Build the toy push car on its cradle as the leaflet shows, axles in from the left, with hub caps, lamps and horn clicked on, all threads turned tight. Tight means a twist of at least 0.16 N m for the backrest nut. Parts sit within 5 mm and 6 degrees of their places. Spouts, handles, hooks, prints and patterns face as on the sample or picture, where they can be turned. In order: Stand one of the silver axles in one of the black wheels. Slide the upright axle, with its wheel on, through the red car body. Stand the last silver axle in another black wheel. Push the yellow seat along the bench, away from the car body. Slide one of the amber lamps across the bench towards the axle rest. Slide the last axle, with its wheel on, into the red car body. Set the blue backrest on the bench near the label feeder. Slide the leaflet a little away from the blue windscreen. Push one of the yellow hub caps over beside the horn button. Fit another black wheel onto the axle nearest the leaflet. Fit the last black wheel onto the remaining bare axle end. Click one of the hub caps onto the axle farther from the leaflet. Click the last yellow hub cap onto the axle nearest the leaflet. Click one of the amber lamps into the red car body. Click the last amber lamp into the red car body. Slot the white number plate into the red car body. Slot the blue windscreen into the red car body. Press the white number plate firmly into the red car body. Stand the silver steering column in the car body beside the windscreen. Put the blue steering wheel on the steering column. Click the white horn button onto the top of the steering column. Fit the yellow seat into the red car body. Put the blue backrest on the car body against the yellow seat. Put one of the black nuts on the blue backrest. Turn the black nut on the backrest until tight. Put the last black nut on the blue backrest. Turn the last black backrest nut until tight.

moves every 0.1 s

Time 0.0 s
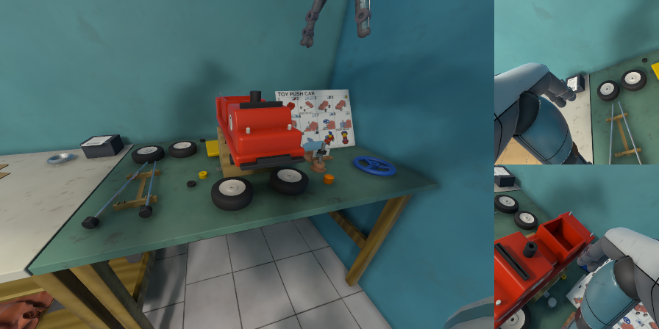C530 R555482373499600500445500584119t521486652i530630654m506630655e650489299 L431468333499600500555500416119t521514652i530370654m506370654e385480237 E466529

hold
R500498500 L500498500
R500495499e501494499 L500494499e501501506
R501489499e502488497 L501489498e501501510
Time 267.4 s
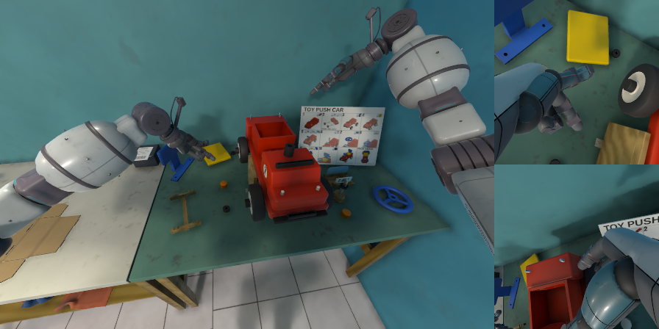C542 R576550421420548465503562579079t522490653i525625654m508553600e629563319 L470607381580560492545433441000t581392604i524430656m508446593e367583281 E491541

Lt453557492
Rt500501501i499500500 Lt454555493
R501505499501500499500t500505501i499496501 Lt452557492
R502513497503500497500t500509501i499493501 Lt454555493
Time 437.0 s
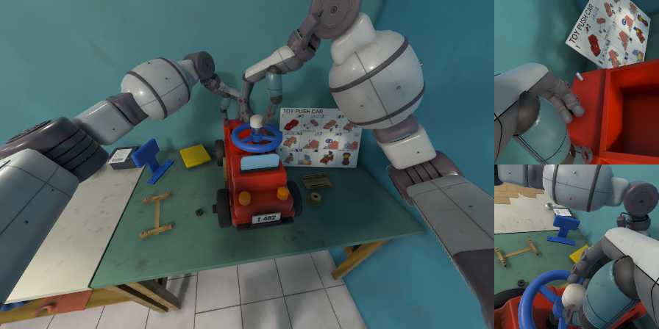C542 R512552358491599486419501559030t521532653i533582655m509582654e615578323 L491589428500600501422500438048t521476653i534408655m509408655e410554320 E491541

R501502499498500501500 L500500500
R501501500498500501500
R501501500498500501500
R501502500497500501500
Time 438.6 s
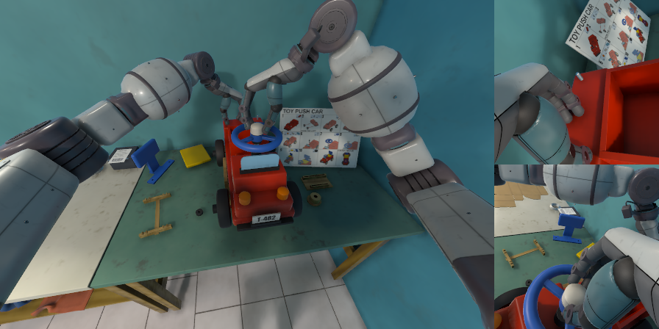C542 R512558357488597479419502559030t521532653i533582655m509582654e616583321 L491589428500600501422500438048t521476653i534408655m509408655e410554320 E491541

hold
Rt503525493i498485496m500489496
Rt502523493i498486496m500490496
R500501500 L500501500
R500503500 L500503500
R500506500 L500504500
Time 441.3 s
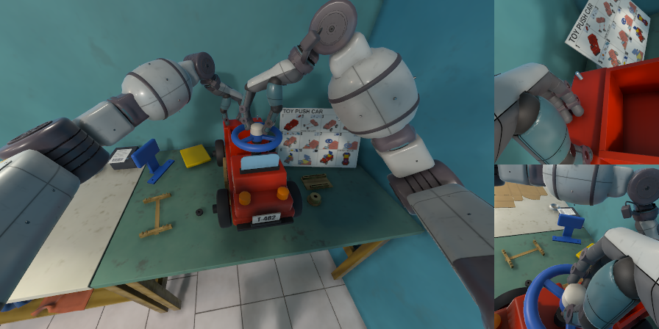C542 R512558358487597480419502559029t521532653i534581654m509582654e617584321 L491589428499600500422500438048t522476653i534408654m509408655e410555320 E491541

Rt500499500i501500500m500499500 L500489500
Ri500501500m500501500 L500485500
L501488500
Rt500501500i499501500m500501500 L501493500
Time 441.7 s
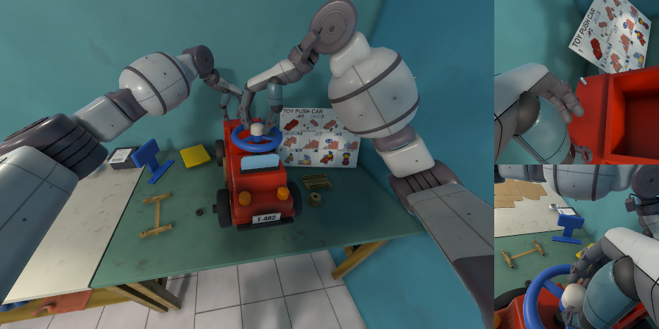C542 R512558358487597480419502559033t521530653i535583655m509584654e617584321 L491584428500600501422500438047t521476653i534408655m509408655e410553320 E491541

R500501500t500499500i500501500m500502500
Rt500496500i500506500m500506500
R500499500t500492500i499511500m500511500
R500490500t500491500i499511500
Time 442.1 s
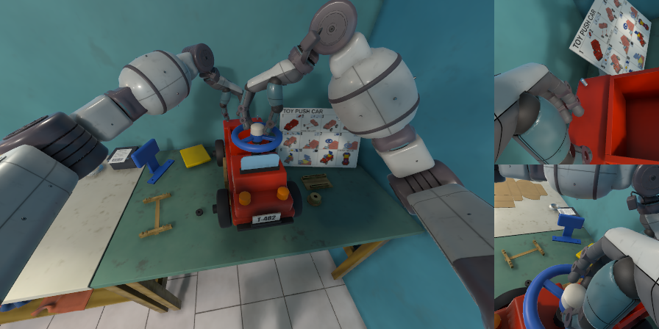C542 R512558358487597480419502559039t521528653i535586655m509587654e617584321 L491584428500600501422500438047t521476653i534408655m509408655e410552320 E491541

R500480499t500495500i499506500m500505500
R500477500
R499481500
R500489500
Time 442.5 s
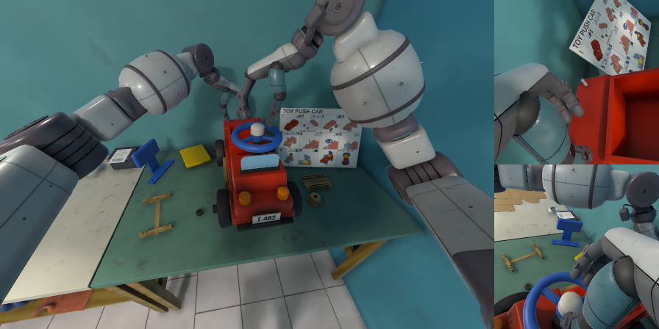C542 R512550358487597480419502559053t521521653i534595655m509595654e615579324 L491584428500600501422500438047t521476653i534408655m509408655e411552320 E491541

R500496500
hold
hold
Li500499500
Lt500508501i500489499m500496500
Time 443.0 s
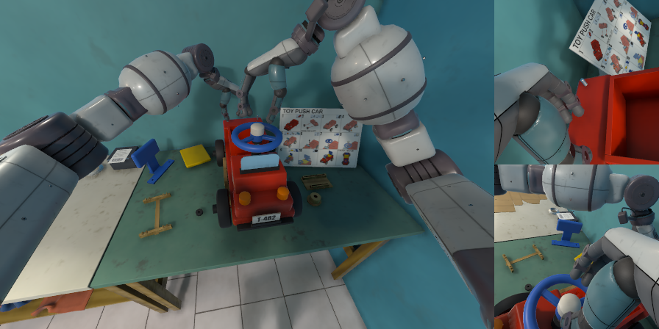C542 R512549357487597480419502559053t521521653i534595655m509595654e614578324 L491584428500600501422500438048t521476653i534408655m509408655e411552320 E491541

Lt498530500i499465494m500477498
Lt499551491i498445484m498455491
Lt498555480i496449480m497447483
Lt500540479m497456481
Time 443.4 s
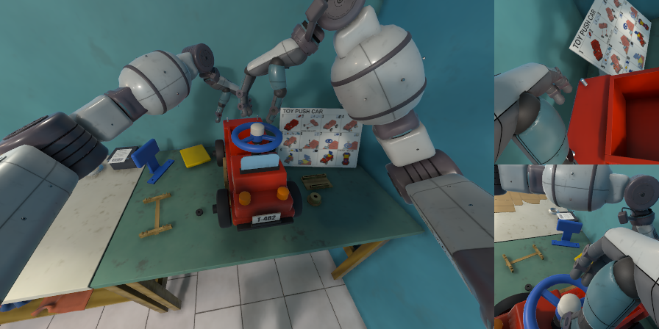C542 R512549357487597480419502559053t521521653i534595655m509595654e614578324 L491584428500600501422500438119t520530643i531352639m507359644e411552320 E491541

Lt501522483i498483488
Lt502508492m499487491
Lt502503496
Lt501501498
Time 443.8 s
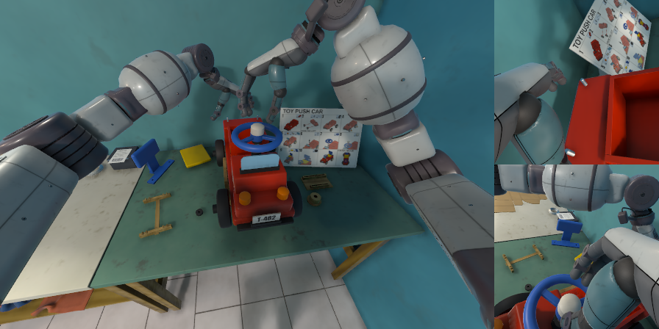C542 R512549357487597480419502559053t521521653i534595655m509595654e614578324 L491584428500600501422500438119t521544630i530341631m506340632e411552320 E491541

hold
R501499499 L498501501t500498501i500501502m500501502
R505494493 L491503507501501500500t500494504i500505505m500505505
R509488485e516485496 L482506513502503500500t500492508i500508508m500508508
R515480476e526476492 L471510519503504501500t500489510i500511510m500511510
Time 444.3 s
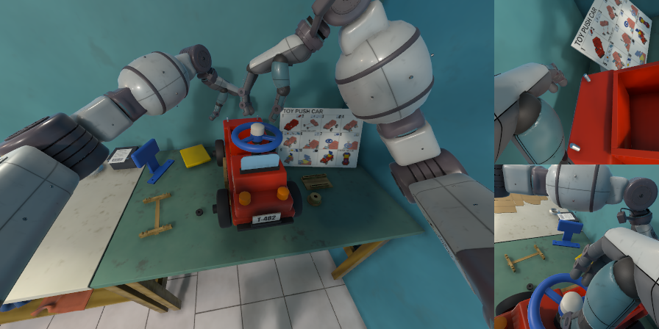C542 R514546354487597480419502559053t521521653i534595655m509595654e617575323 L487585431500600502420501439119t521540634i530345635m506344636e411553320 E491541

R520475470499500500500e525477491 L464515522505503502500t500494506i500502501m500501500
R522472466 L461521520506503502500t500490506i500508503m500504501
R522473465e524477489 L460529515506503502500t500502500i500503502m500502502
R522472465e530470485 L460534509505502502500t500500501i500502503
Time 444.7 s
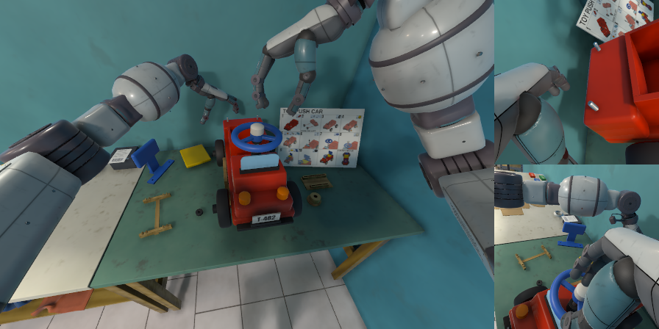C542 R522536341487597480419502559053t521521653i534595655m509594654e627566319 L472593440498600509417503444119t521530642i530353640m506350640e409557319 E491541

R522471465e526473486 L461536504504502503500t500502499i500500502m500503504
R522471464e520479488 L464537501503503503500t500498500i500501500m500501500
R522472465 L465539499502503502500t500490504i500508503m500505501
R521474468e518479487 L466541499502502502500t500501499i500500501m500501500
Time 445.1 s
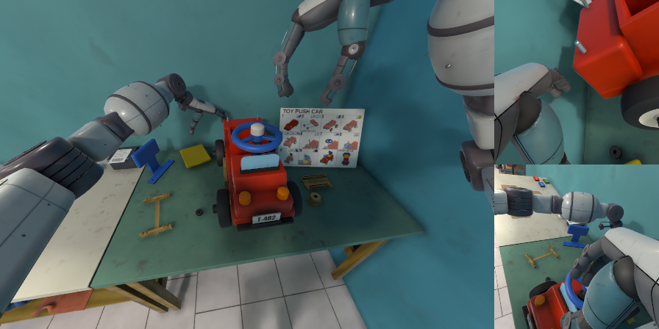C542 R532524326487597480419501559053t521521653i534595655m509594654e637556314 L456609441495599514415503447119t521529642i530355642m506353643e403565315 E491541

R519477472e523475482 L466541498502502502500t500502499
R515482479e519479484 L465540498502502502500m500498500
R510488485 L466539498503502502500
R504495493 L468538498502502502500
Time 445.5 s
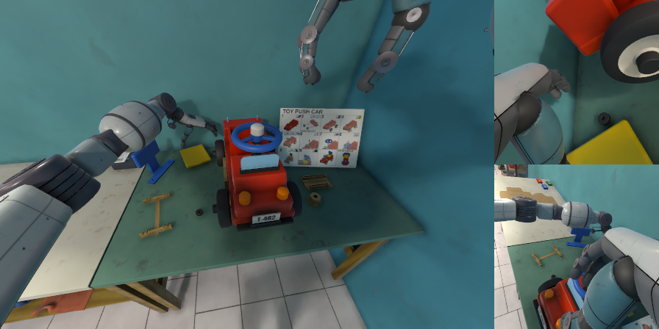C542 R538517317487597480419502559053t521521653i534595655m509594654e644548308 L441626441493598517413503450119t521531641i530353643m506353643e399573312 E491541

L471536498502502502500e494513493
L479527499e495508495
L486517499501500501500
L494507499
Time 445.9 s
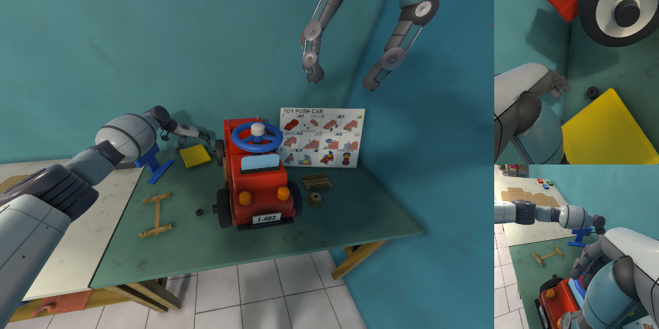C542 R538516316488597479419502559053t521521653i534595655m509594654e644548307 L432638440492598519412502452119t521531641i530353643m506353643e398577309 E491541

hold
hold
hold
L500511502
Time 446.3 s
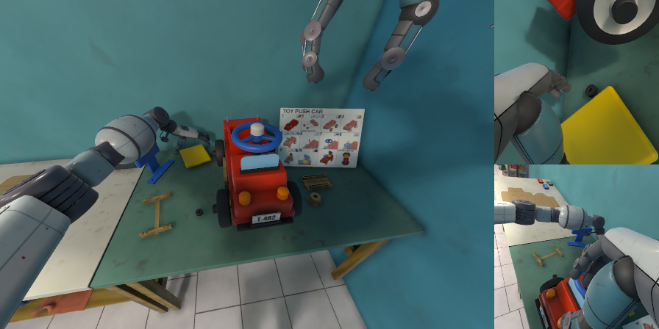C542 R538516316488597479419502559053t521521653i534595655m509594654e644548308 L431638440492598520413502452119t521531641i530353643m506353643e397578309 E491541

L500520504
L501527504
L500525504500500501500
L499522502
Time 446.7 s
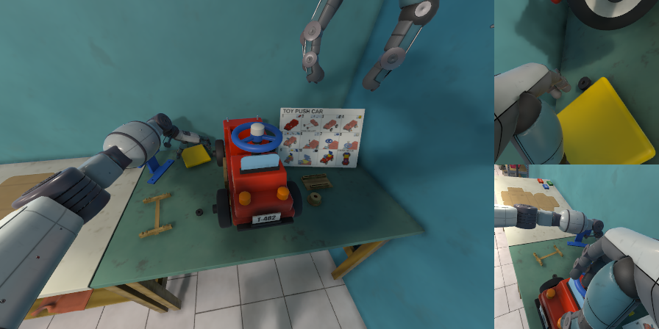C542 R538516316488597479419502559053t521521653i534595655m509594654e644548308 L431648441491598519413502452119t521531641i530353643m506353643e403581311 E491541

L499516502
L499508501500500500500
hold
hold
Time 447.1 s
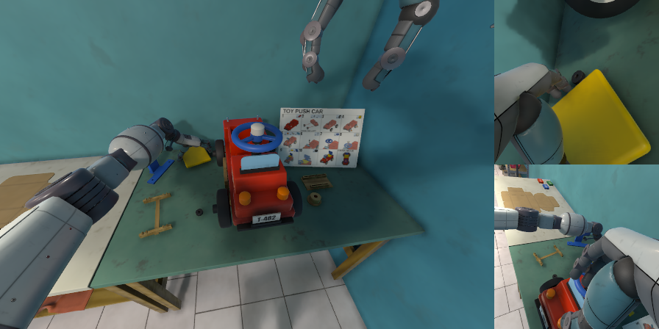C542 R538516316488597479419502559053t521521653i534595655m509594654e644548308 L431652442491598519412502452119t521531641i530353643m506353643e406582312 E491541

hold
Lt500498501i500504502m500501501
Lt500495503i500507505m500504504
hold
Li500506504m500505504
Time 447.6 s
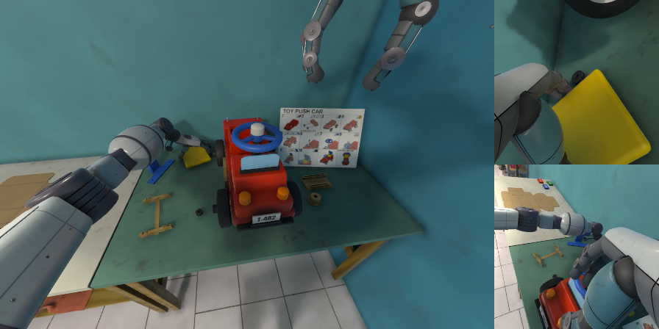C542 R538516316488597479419502559053t521521653i534595655m509594654e644548308 L431652442491598519412502452119t521528643i530358647m506356646e406582312 E491541

Li500507504m500506504
Lt500499501i500505503m500506504
Lt500497502i500501500m500506503
Lt500497502m500506503
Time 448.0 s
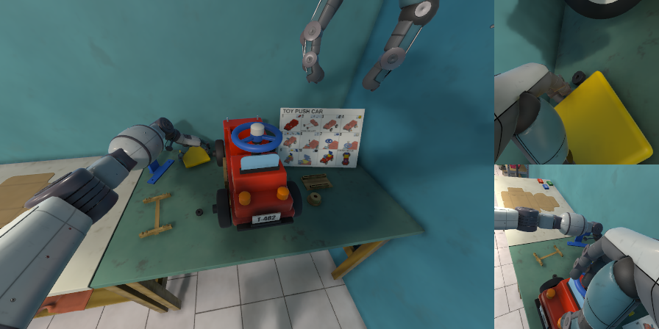C542 R538516316488597479419502559053t521521653i534595655m509594654e644548308 L431652442491598519412502452119t521526645i529363650m506363651e406582312 E491541

Lt501500500m500506503
L500501500t501502499m500505503
Lt500494502i500504502m500501500
Lt500486505i500508503m500502499
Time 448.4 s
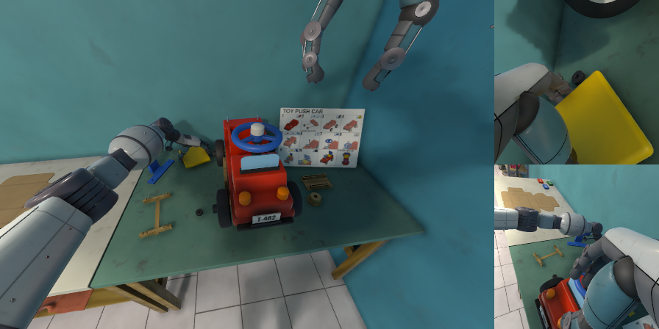C542 R538516316488597479419502559053t521521653i534595655m509594654e644548308 L431652442491598519412502452119t522525645i530363649m506367653e406582312 E491541

Lt500480506i500512504m500504499
Lm500507500
Li500513504m500509501
Lt500485504m500509502
hold
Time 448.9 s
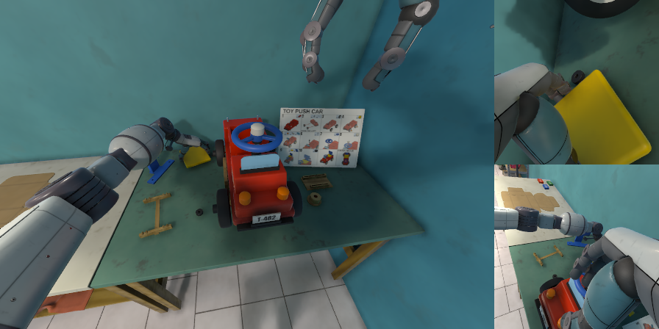C542 R538516316488597479419502559053t521521653i534595655m509594654e644548308 L431652442491598519412501452119t521520648i530363649m506364652e406582312 E491541

L501499500
L501489499
L501477498
L502466497500499500500
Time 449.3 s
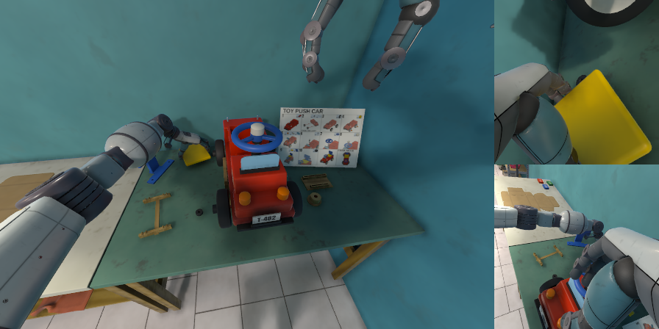C542 R538516316488597479419502559053t521521653i534595655m509594654e644548307 L431646441491598519413501451119t522519648i530363649m506364652e403581310 E491541

R500499499 L503462495500497500500e479485494
L504462493499494500500t498487503e476483492
L504462492499491501500
L507459491498488501500
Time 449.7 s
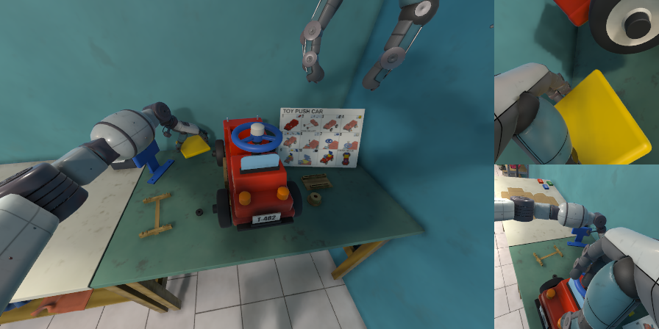C542 R538516316487597479419502559053t521521653i534595655m509594654e644548308 L433630438487598517418499443119t522519648i530363649m506364652e394575308 E491541

L510453490498486501500
L512448488498485501500e481472495
L513448486498485502500e485470497
L516448485498485502500e489471498
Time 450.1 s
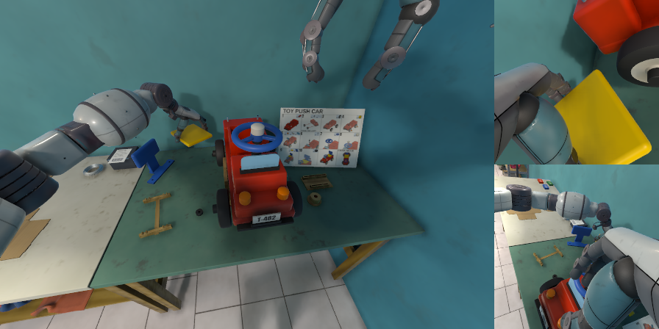C542 R538516316488597479419502559053t521521653i534595655m509594654e644548308 L437612433482598512431496428119t522519648i530363649m506364652e386564305 E491541

L519450485498485502500e494473500
L523453483499485502500t498487503i500515505m500510502e497474502
L527455482499485502500e500474502
L532461480500484501500
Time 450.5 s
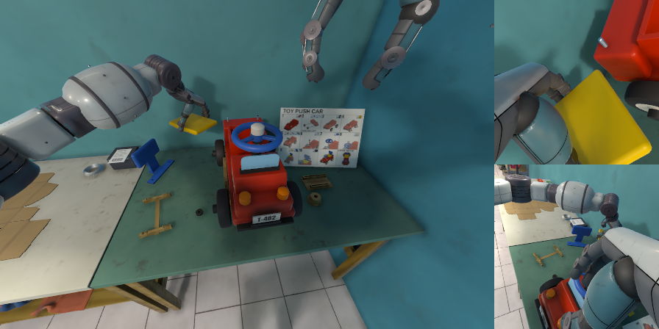C542 R538516316488597479419502559053t521521653i534595655m509594654e644548308 L447590425477597505451493413119t521520648i530363649m506364652e384553305 E491541

L537466478501483500500
L542475476501482499500
L545480476501482499500
L548487478501483498500e519489513
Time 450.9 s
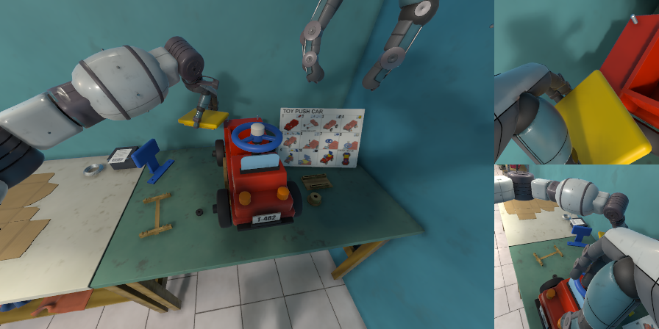C542 R538516316488597479419502559053t521521653i534595655m509594654e644548308 L465580415477597502476496403119t521520648i530363649m506364652e388547309 E491541

L550491481502484498500
L552495483502484499500
L554498486501485500500t497488503i499515505
L555500489501486500500e543495521
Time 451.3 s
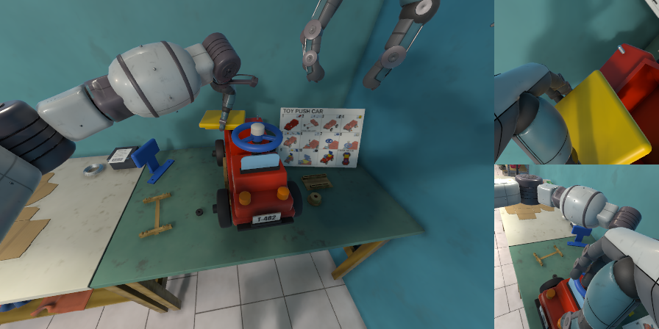C542 R538516316488597479419503559053t521521653i534595655m509594654e644547308 L486578408479598499498499400119t521520648i530363649m506364652e400545316 E491541

L554502491501487500500e544495519
L551504492502489500500e543497517
L545508494501491500500e542501515
L528512496501494501500e527504509
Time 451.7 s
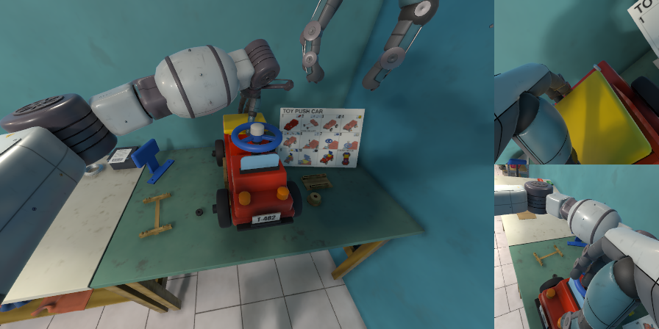C542 R538516316488597479419502559053t521521653i534595655m509594654e643548308 L506581405479598498514501401119t520520648i530363650m506365652e418544323 E491541

L511513499e511506503
L501510500500500500500e501506500
L499503500e500502500
Le499500500
